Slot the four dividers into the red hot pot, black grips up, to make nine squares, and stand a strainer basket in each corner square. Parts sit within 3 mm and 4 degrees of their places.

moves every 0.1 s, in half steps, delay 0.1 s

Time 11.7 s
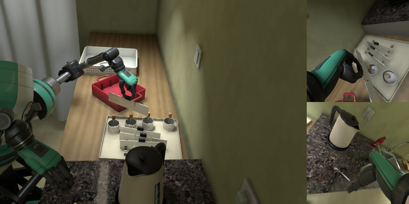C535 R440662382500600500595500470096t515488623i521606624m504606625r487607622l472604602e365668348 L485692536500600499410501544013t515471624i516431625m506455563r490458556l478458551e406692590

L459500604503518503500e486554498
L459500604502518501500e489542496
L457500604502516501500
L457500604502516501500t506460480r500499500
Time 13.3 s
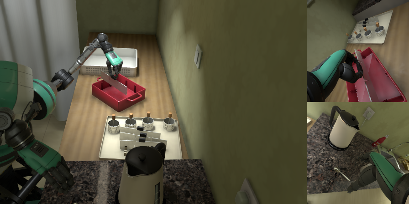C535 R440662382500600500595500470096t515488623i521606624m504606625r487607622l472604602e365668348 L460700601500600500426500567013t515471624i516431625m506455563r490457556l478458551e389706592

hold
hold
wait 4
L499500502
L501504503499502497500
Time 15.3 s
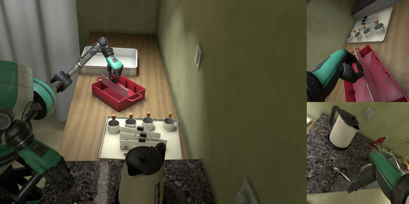C535 R440662382500600500595500470096t515488623i521606624m504606625r487607622l472604602e365668348 L461706601501600499427502568013t517471624i516431625m506455563r490457556l478458551e388709592

L498510499
L500508500
hold
hold
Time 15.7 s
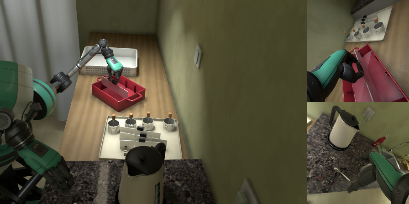C535 R440662382500600500595500470096t515488623i521606624m504606625r487607622l472604602e365668348 L461709601501600499427502568013t517471624i516431625m506455563r490457556l478458551e387710591

hold
L498510499
L498522499
L500532500
L502532501
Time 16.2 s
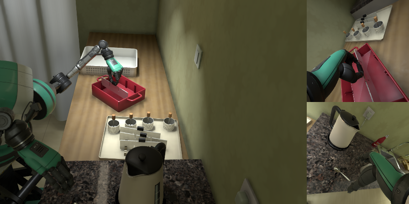C535 R440662382500600500595500470096t515488623i521606624m504606625r487607622l472604602e365668348 L461711601501600499427501568013t516471624i516431625m506455563r490457556l478458551e386712591

L500534500
L500530500i507542478
L500524500t504460481
L500514500
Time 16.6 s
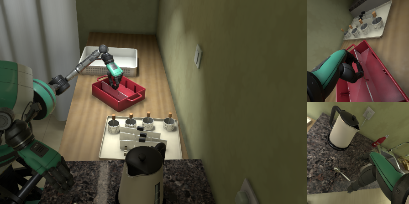C535 R440662382500600500595500470096t515488623i521606624m504606625r487607622l472604602e365668348 L461717601501600499427501568013t516471624i516431625m506455563r490457556l478458551e384715590

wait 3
L500500500t502478493i503523493
Lt500501500i500501500
Li500499500
Lt500501500i500498500
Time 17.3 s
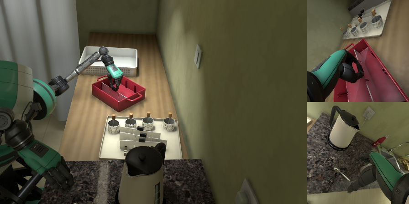C535 R440662382500600500595500470096t515488623i521606624m504606625r487607622l472604602e365668348 L461720601501600499427502568015t516473624i515431625m506455563r490457556l478458551e383716590

Lt500501500i500498500
Lt500502500i500498500
Lt500510500i500492500m500501504r500501504l500502503
Lt499509500i500493500m500502507l500501503
Lt499506500i500497500m500502507r500502507l501502506
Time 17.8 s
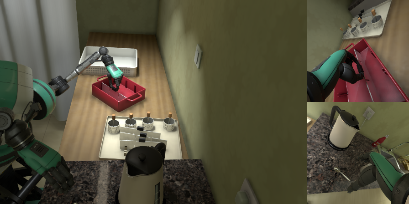C535 R440662382500600500595500470096t515488623i521606624m504606625r487607622l472604602e365668348 L461720601501600499427502568021t516477624i515426626m506455564r490457556l478458551e383716590

Li500501500m500501507r500500504l501500504
Li500502500m500500505r500499503
L497498501r500500502l500500502
L498488499
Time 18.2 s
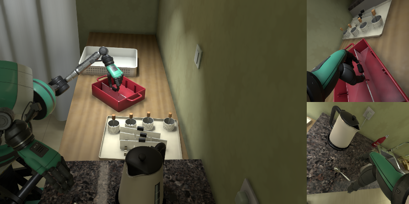C535 R440662382500600500595500470096t515488623i521606624m504606625r487607622l472604602e365668348 L461720601501600499427502568028t515483624i515423626m506457573r490458563l478460557e383716590

L500470500
L506454487t500499500r500501501l500500501e512476508
L516446465r500501501
L529456438500494500500
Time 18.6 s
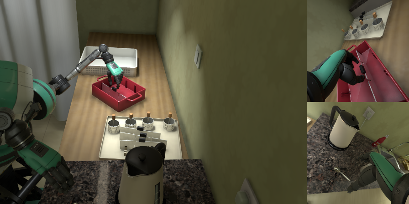C535 R440662382500600500595500470096t515488623i521606624m504606625r487607622l472604602e365668348 L461715601501600499427502568028t515483624i515424626m506457574r490459564l478460558e384714591

L540472412500486500500r500500501
L546488399500482500500r500500501l501501501
L550496394500480500500
L550500394498478499500
